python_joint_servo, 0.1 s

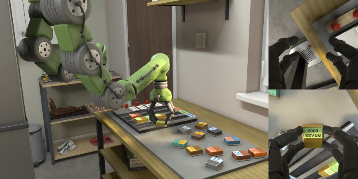R joints -22 14 10 86 125 141 9, 491 -28 78, 0 0 -100, -74 67 0, 34, tips 19 -26 146, 18 25 146, -18 25 146, -18 -26 146. L joints 36 -30 67 71 127 138 -121, 363 403 113, 0 0 -100, 84 -54 0, 58, tips 18 38 147, 18 -37 147, -18 -37 147, -18 36 147. Torso joints 777. Base. Camera -93 -1053 498, 40 89 -23, 91 -42 -4
right.servo_j([-0.392, 0.247, 0.173, 1.495, 2.182, 2.465, 0.165])
right.gripper.move(0.034)
right.move_thumb(0.019, -0.026, 0.146)
right.move_index(0.018, 0.025, 0.146)
right.move_middle(-0.018, 0.025, 0.146)
right.move_ring(-0.018, -0.026, 0.146)
left.servo_j([0.628, -0.522, 1.166, 1.243, 2.220, 2.414, -2.119])
left.gripper.move(0.058)
left.move_thumb(0.018, 0.038, 0.147)
left.move_index(0.018, -0.037, 0.147)
left.move_middle(-0.018, -0.037, 0.147)
left.move_ring(-0.018, 0.036, 0.147)
torso.move(0.777)
base.move(0.000, 0.000, 0.000)

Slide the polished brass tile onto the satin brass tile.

right.servo_j([-0.536, 0.245, 0.143, 1.535, 2.166, 2.490, 0.588])
right.gripper.move(0.020)
right.move_thumb(0.019, -0.009, 0.140)
right.move_index(0.018, 0.001, 0.138)
right.move_middle(-0.018, 0.000, 0.138)
right.move_ring(-0.018, -0.002, 0.138)
left.servo_j([0.628, -0.521, 1.166, 1.243, 2.221, 2.414, -2.119])
left.move_thumb(0.018, 0.037, 0.147)
left.move_ring(-0.018, 0.037, 0.147)
